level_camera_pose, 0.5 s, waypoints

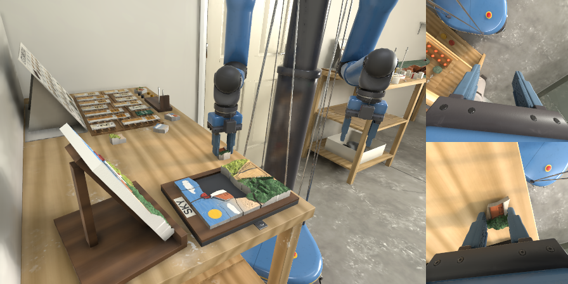R 50 391 740, 0 100 0, 93 0 36, 38. L 448 325 724, 0 100 0, 91 0 -41, 60. Base. Camera 416, 2 44 90, 100 -5 0
R512598435500600500593500536038 L612581431500600500591500459060 B500500500

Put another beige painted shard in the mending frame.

R514585423500600500572500569000 L612581431500600500590500457060
